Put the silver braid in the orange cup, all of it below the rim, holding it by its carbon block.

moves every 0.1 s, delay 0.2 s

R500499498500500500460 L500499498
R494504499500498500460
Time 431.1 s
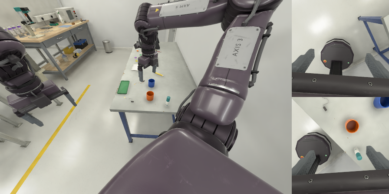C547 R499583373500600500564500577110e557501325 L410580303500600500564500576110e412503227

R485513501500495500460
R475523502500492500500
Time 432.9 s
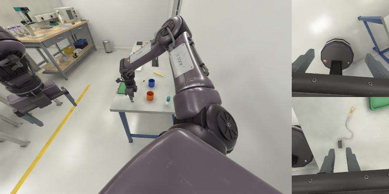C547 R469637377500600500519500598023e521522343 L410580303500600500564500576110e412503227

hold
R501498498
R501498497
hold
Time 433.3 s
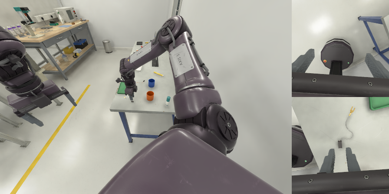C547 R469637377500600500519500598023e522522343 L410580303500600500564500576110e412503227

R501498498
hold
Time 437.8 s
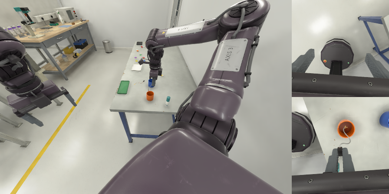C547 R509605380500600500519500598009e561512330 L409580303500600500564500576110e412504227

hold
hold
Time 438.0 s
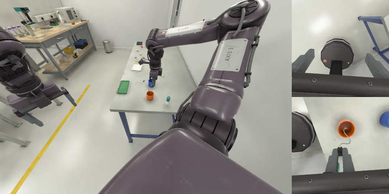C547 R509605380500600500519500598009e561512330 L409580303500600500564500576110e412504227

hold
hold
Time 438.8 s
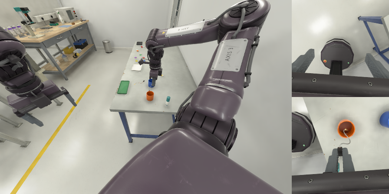C547 R510606380500600500519500598009e562512330 L410580303500600500564500576110e412504227

R503516499500500499500
R501520500499500497500
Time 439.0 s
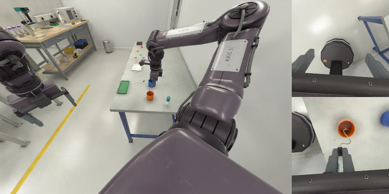C547 R510607380500600500519500598009e563513331 L410580303500600500564500576110e412504227

R497523501499500496500
R494525502500500494500
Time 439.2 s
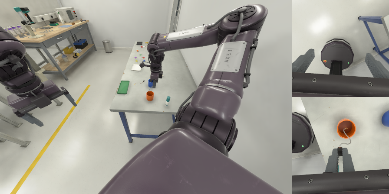C547 R511611380500600500519500598009e562515332 L409580303500600500564500576110e412504227

R491525505500500493500
R490525506499500493500
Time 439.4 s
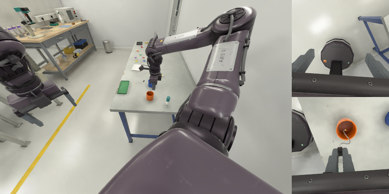C547 R510617380504600499519500598009e558516334 L409580303500600500564500576110e412504227

R491525507499500494500
R494525507499500495500
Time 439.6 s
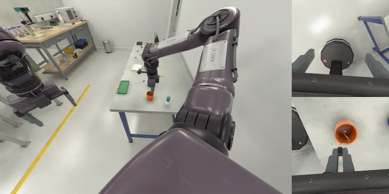C547 R508622382509600499519499598009e551516338 L409580303500600500564500576110e412504227

R497523504
R500522501
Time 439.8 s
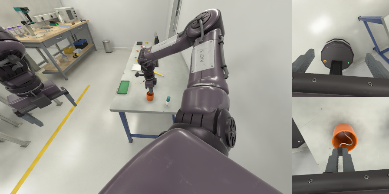C547 R506628384515599497519500598009e543518341 L410580303500600500564500576110e412503227

R502519500
R502517500
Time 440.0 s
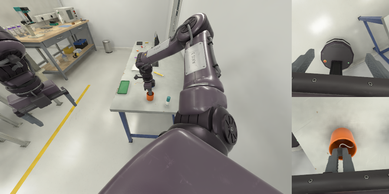C547 R505634385517598496519500598009e538521343 L410580303500600500564500576110e412503227

R501514500
R501511500
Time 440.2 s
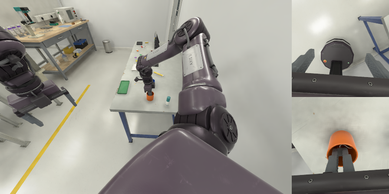C547 R506639385517599497519500598009e536523344 L410580303500600500565500576110e412503227

R501505499
hold
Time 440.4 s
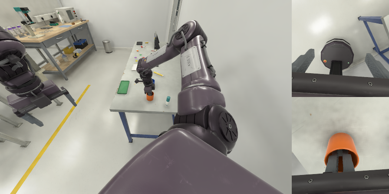C547 R506643386517599497519500598009e535525345 L410580303500600500564500576110e412503227

hold
hold
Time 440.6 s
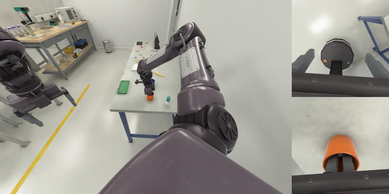C547 R506644386517599497519500598009e535526345 L410580303500600500564500576110e412503227

hold
hold
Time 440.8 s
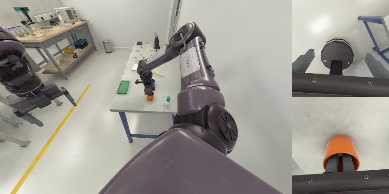C547 R506644386517599497519500598009e535526345 L410580303500600500564500576110e412503227

hold
R501499499500500500510
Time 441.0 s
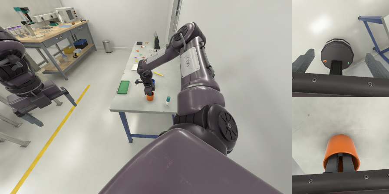C547 R506644386517599497519500598009e535526345 L410580303500600500564500576110e412503227

R501499499500500500504
hold
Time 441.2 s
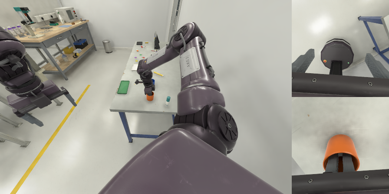C547 R506644386517599497519500598009e535526345 L410580303500600500564500576110e412503227

hold
hold
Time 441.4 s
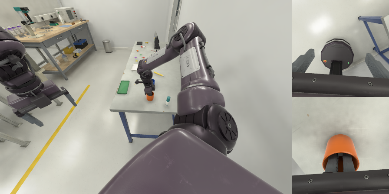C547 R506644386517599497519500598016e535526345 L410580303500600500564500576110e412503227

hold
R500498498
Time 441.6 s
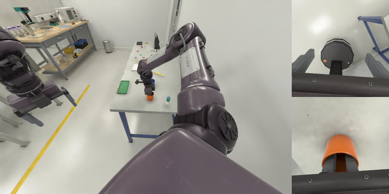C547 R506644386517599497519500598017e535526345 L410580303500600500564500576110e412503227

R500493498
R499487499
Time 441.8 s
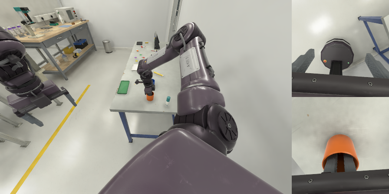C547 R506644386517599497519500598013e535526345 L410580303500600500564500576110e412503227

R498481500
R498475500
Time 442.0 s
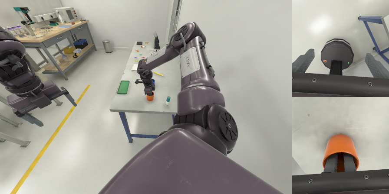C547 R506643386517599497519500598013e535526345 L410580303500600500564500576110e412503227

R498468499
R498463498500500500537
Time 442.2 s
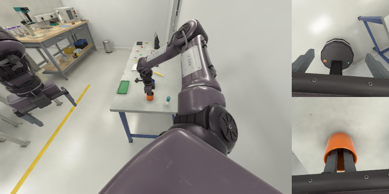C547 R506640386516599497519500598013e536524344 L410580303500600500564500576110e412503227

R499458499
R500454499
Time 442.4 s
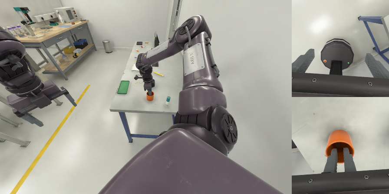C547 R505633386516599497519500598013e537521343 L410580303500600500564500576110e412503227

R500459498
R501468498
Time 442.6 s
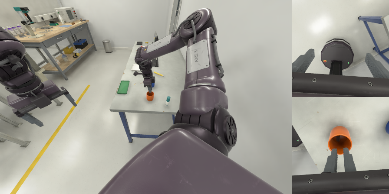C547 R505624386516599497519500598013e539516341 L410580303500600500564500576110e412503227

R501480498
hold
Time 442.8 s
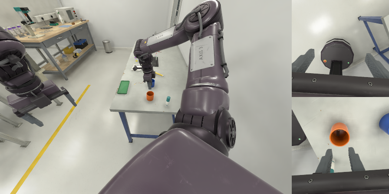C547 R504614386516599497519500598041e541512338 L410580303500600500564500576110e412503227

hold
hold
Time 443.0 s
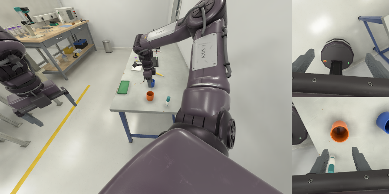C547 R505610386516599497519500598050e541510337 L410580303500600500564500576110e412503227

hold
hold
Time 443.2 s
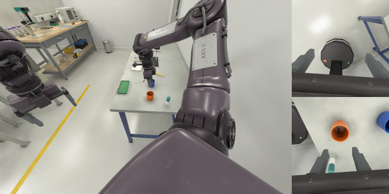C547 R505610386516599497519500598050e541510337 L410580303500600500564500576110e412503227

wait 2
R500499499
hold
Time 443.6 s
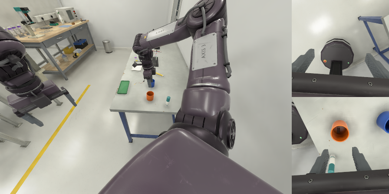C547 R505610386516599497519500598050e541510337 L410580303500600500564500576110e412503227

hold
hold
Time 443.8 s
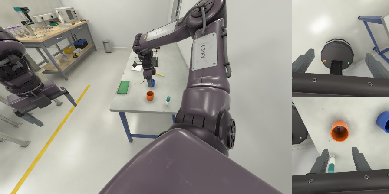C547 R505610386516599497519500598050e541510337 L410580303500600500564500576110e412503227

hold
hold
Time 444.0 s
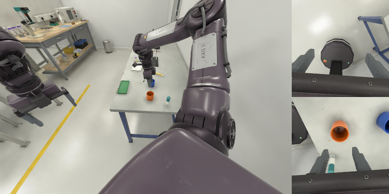C547 R505610386516599497519500598050e541510337 L410580303500600500564500576110e412503227

hold
hold
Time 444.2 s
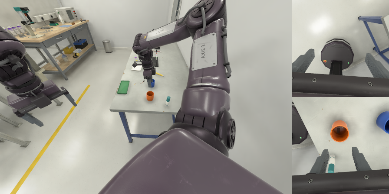C547 R505610386516599497519500598050e541510337 L410580303500600500564500576110e412503227

hold
hold
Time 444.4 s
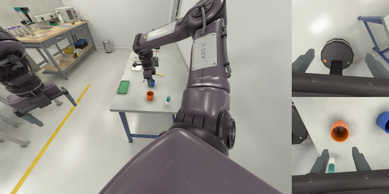C547 R505610386516599497519500598050e541510337 L410580303500600500564500576110e412503227

done
